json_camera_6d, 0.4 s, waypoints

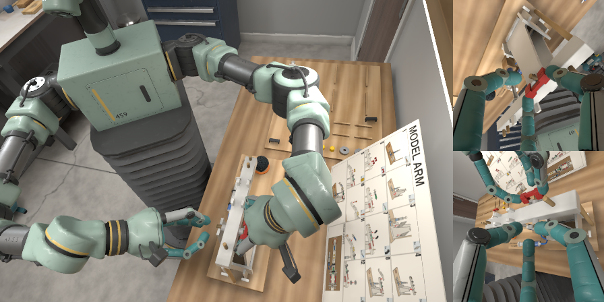R -52 157 557, 86 3 51, -34 78 52, 20, tips 0 -18 146, 15 9 147, -16 9 147. L 56 169 569, -21 43 88, -67 59 -45, 41, tips 0 34 146, 17 -10 143, -27 -17 146. Base. Camera 799, -13 -58 -81
{"right": {"position": [-0.052, 0.157, 0.557], "rotation": [0.383, 0.624, -0.681, -0.341, 0.781, 0.523], "gripper": 0.020, "thumb": [0.000, -0.018, 0.146], "index": [0.015, 0.009, 0.147], "middle": [-0.016, 0.009, 0.147]}, "left": {"position": [0.056, 0.169, 0.569], "rotation": [0.713, 0.681, -0.167, -0.670, 0.591, -0.448], "gripper": 0.041, "thumb": [0.000, 0.034, 0.146], "index": [0.017, -0.010, 0.143], "middle": [-0.027, -0.017, 0.146]}, "base": [0.000, 0.000, 0.000]}

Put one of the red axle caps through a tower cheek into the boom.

{"right": {"position": [-0.052, 0.157, 0.557], "rotation": [0.383, 0.624, -0.681, -0.342, 0.781, 0.523], "gripper": 0.019, "thumb": [0.000, -0.017, 0.146], "index": [0.015, 0.009, 0.147], "middle": [-0.015, 0.009, 0.147]}, "left": {"position": [0.055, 0.167, 0.569], "rotation": [0.731, 0.632, -0.256, -0.674, 0.615, -0.409], "gripper": 0.026, "thumb": [0.000, 0.025, 0.144], "index": [0.016, -0.010, 0.143], "middle": [-0.019, -0.004, 0.142]}, "base": [0.000, 0.000, 0.000]}
